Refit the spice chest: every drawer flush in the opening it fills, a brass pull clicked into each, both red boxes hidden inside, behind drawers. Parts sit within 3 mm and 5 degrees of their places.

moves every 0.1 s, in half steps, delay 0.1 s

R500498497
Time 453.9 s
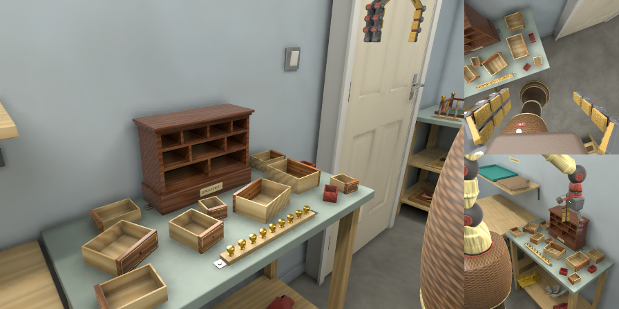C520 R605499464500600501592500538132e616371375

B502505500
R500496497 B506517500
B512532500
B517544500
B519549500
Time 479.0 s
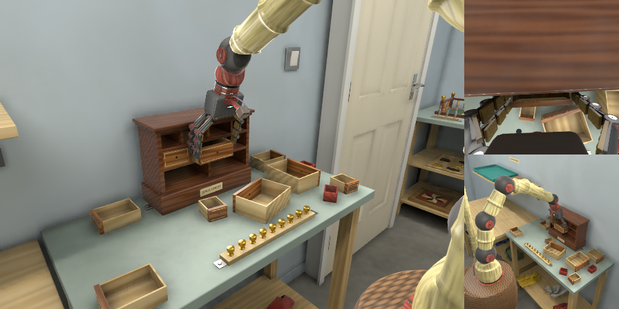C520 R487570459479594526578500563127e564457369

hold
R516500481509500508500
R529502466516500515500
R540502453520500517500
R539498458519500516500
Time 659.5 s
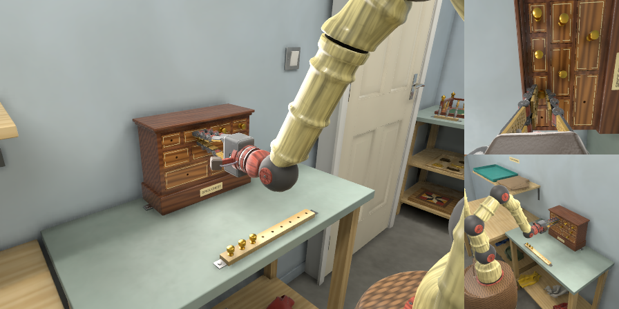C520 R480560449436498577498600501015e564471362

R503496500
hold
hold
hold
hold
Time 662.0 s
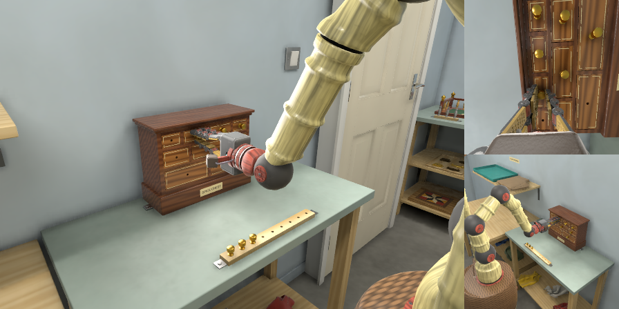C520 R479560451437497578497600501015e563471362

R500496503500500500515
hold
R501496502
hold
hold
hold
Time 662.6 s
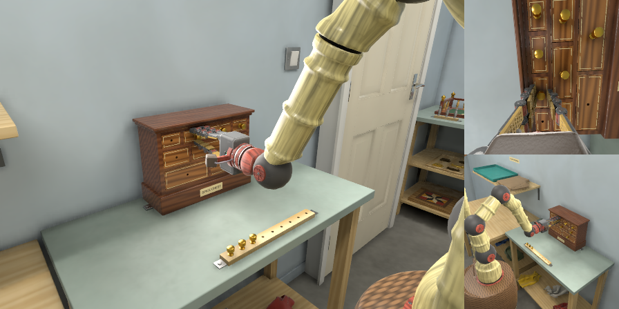C520 R478560452437498578497600501028e563471362

hold
R503498498
R505498496
R508498494
R517496482
R526498471496500498500
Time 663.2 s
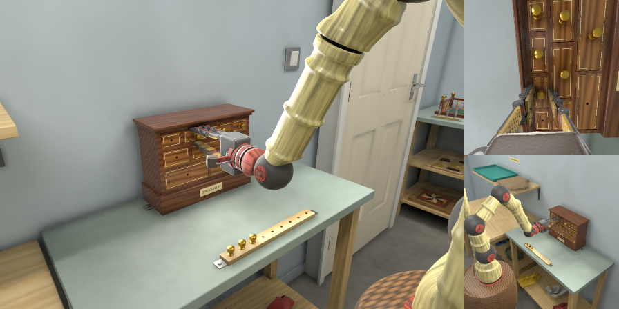C520 R479560451437498578497600501030e563471362

R532502459482496489500
R535506454465492476500
R541512444456488468500
R545522436454488465500
R546532431454490465500
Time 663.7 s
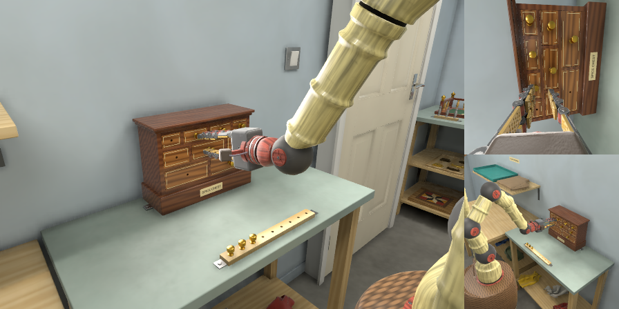C520 R486562441435521573511598481030e577461350

R549536428454492465500
R551540427455496464500
R549540428458498464500
R535530446470498473500
R520518470482500483500
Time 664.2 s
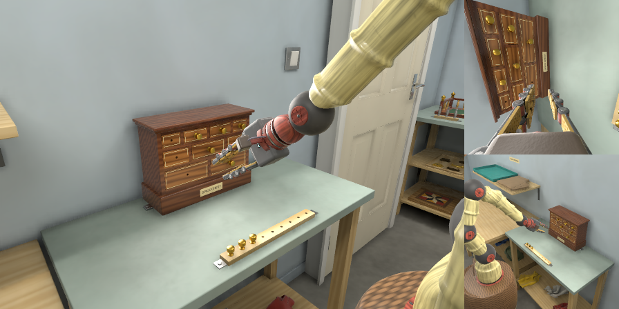C520 R498571424444564552540576449030e592453337

R510510483489500488500
R508508484491500492500
R509504486491500492500
R511504484491500492500
R511504484491500492500
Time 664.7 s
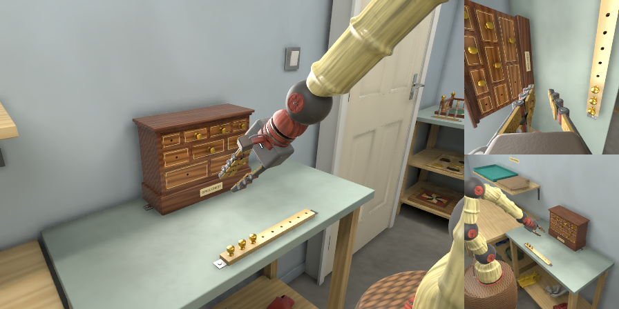C520 R502575418452576544548565441030e592450337

R508510481492500493500
R508510481492500493500
R514512482490500490500
R526524471482502479500
R535540454468502467500
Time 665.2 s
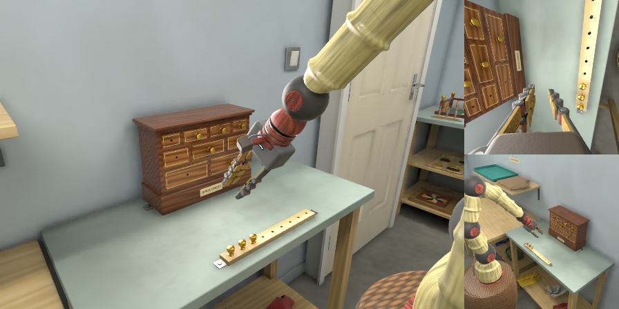C520 R504578414457582538553556436030e591449337

R536550448462502459500
R530550453459502458500
R524548465462502459500
R518544477463502460500
R510534487475502474500
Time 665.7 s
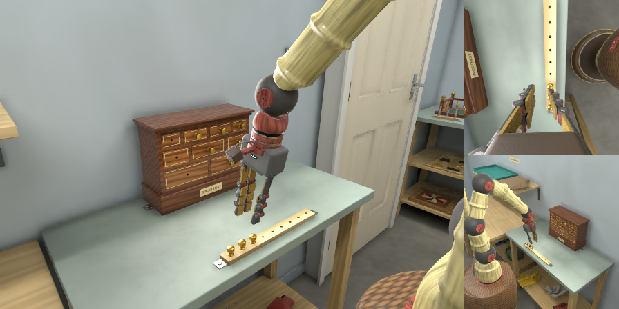C520 R511590403488599510563516424030e579450348

R505522494
R505508496
hold
hold
hold
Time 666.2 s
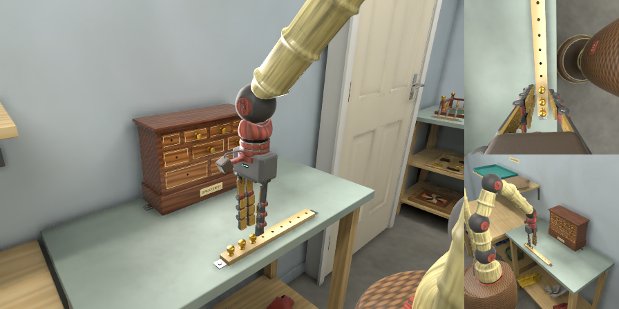C520 R512596402500600500563500423030e570452355

hold
hold
R505510496
R506524498
R506530498
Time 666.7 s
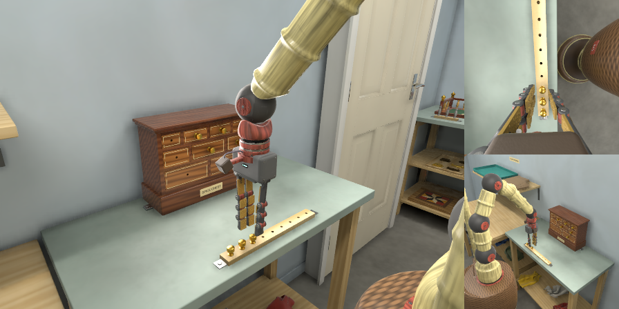C520 R512597402500600500563500423030e570453355

R503522500500500500477
R502512499
R502506499
hold
hold
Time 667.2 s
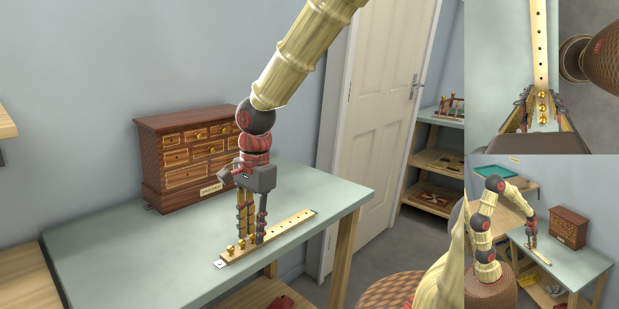C520 R512603402500600500563500423026e567454358

hold
hold
R502484499
R500470500504500502500
R496456505515498516500
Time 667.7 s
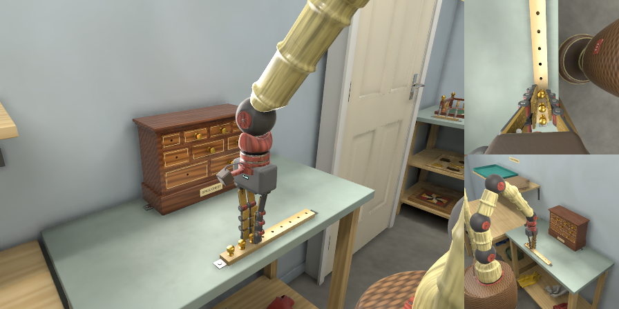C520 R513602402500600500563500423015e567454357

R491450512528496531500
R484452519536494541500
R473458528538494541500
R464470539537494540500
R460476543535496536500
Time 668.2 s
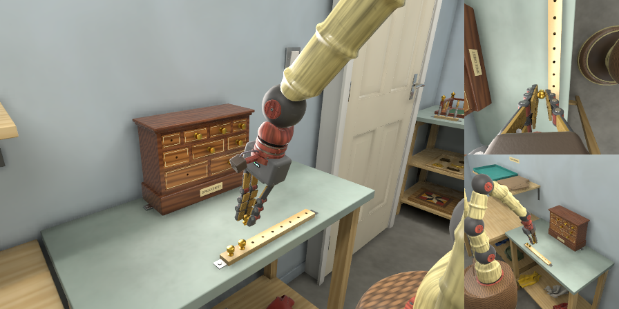C520 R509591405475594522562533429015e582450345

R469482536527496530500
R480486523520498520500
R486494515512500513500
R488496514510500510500
R486498515512500509500
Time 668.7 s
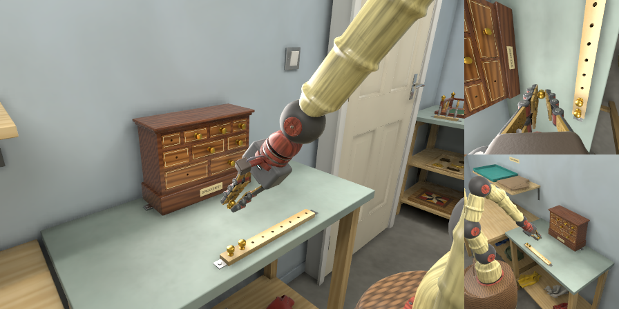C520 R502588413455581538554559439015e585452343

R486496515513500510500
R488496514511498512500
R488494514511498512500
R488494517511498512500
R482496519512498513500
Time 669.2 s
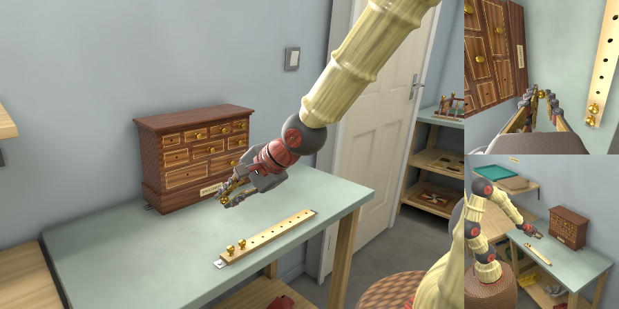C520 R497588417447571546548570446015e582454345

R476498518514498515500
R478498521516500515500
R482496523516500515500
R474496535523502520500
R459496548532504529500
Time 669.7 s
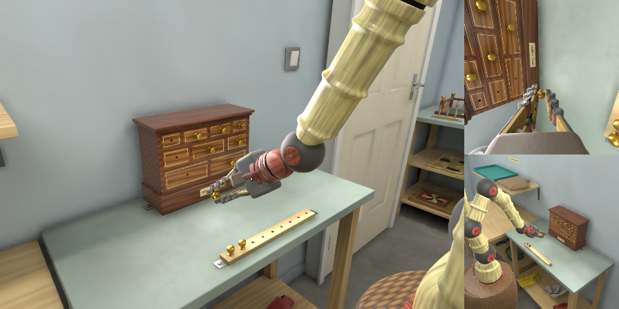C520 R492588422440560552540580455015e576458350

R452500553538506534500
R456500548538510531500
R464498542537512530500
R470494537538514527500
R474494535536514525500
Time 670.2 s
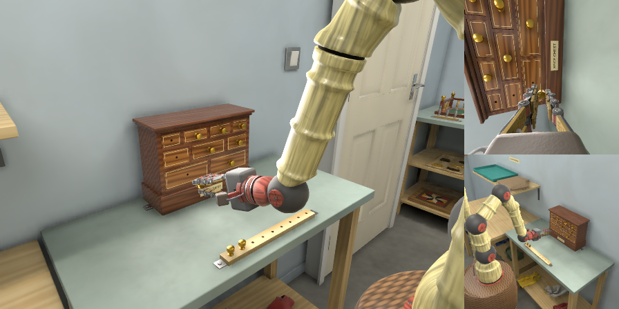C520 R481588435432524570515597481015e557473364

R477496530530512520500
R483496520517506512500
R492496513
R498494507
R498496504
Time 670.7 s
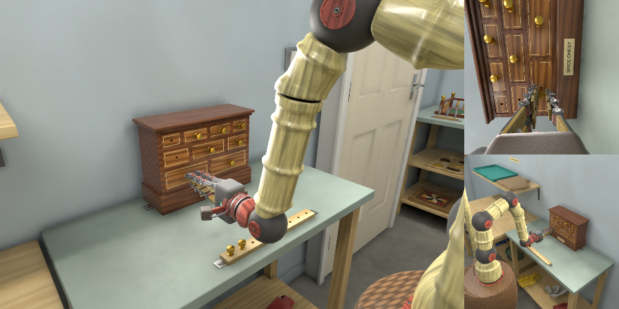C520 R475588441436500577500600500015e545487370

hold
hold
R503496500
hold
hold
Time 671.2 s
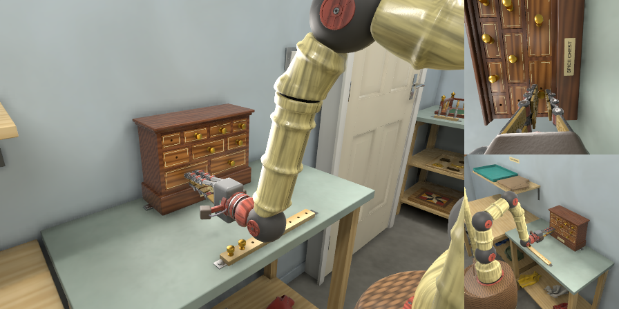C520 R475588442436500577500600500015e545487371

hold
R503496500
R502496503500500503500
R500496507
R497496510
R496496508
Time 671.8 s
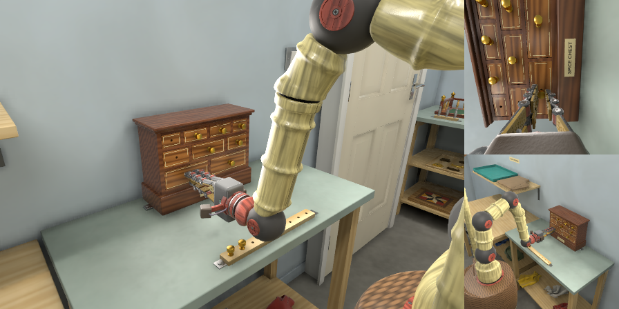C520 R475588443436500577499600500015e545488371

R496496508
R496496508
R494496509
R495496506
hold
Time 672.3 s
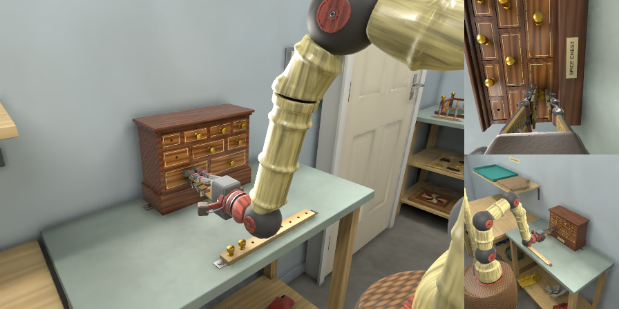C520 R473588445436500577499600500015e544488372

hold
R500496500501500502514
hold
hold
hold
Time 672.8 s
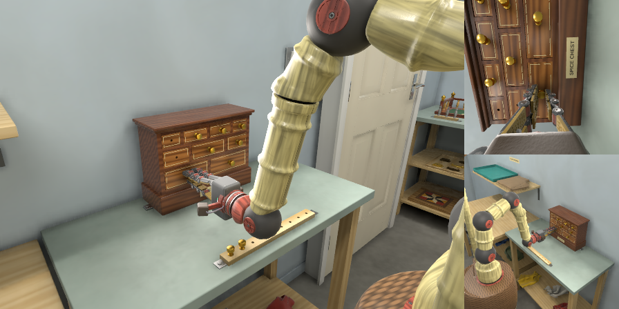C520 R473588445436499577499600500015e544489373

hold
hold
hold
R505496496
R505496496
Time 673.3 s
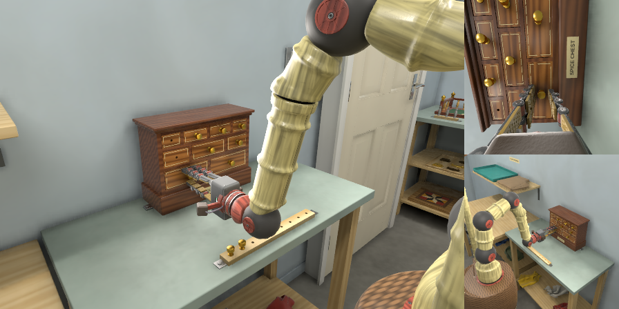C520 R473588445436499577499600500030e544489373

R508496494
R517496482
R526498471496500498500
R531498462482494489500
R534496455463488478500
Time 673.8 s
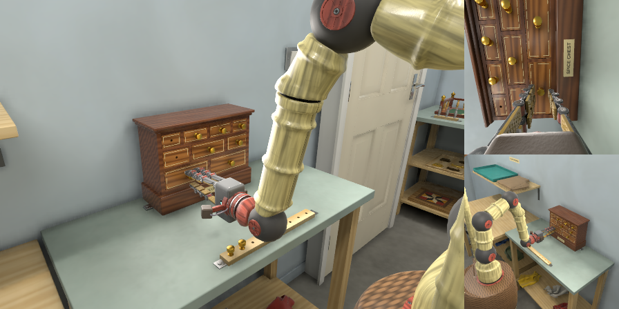C520 R476588441436502577500600498030e545487371

R541492444456484471500
R545492436453482468500
R549494431454486465500
R550494430454490462500
R552494426456494461500
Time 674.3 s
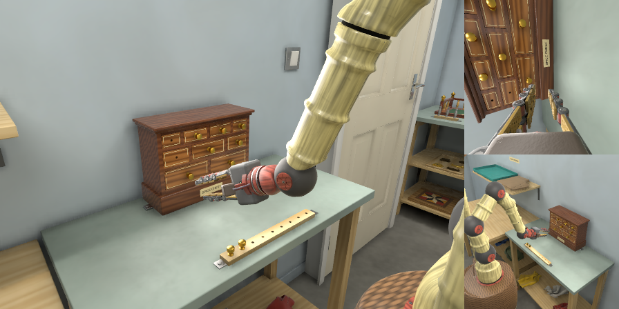C520 R486587427433545559528589464030e567465357

R551494427458498461500
R542494439465500466500
R531496454472500473500
R524498462477500480500
R523498460477500480500
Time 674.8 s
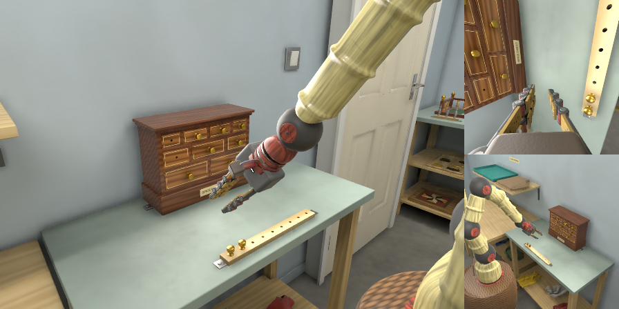C520 R496587412450577540550564441030e583453343

R530502453473502470500
R536506448467502462500
R536512451463504458500
R528516454462504456500
R522522466464504455500
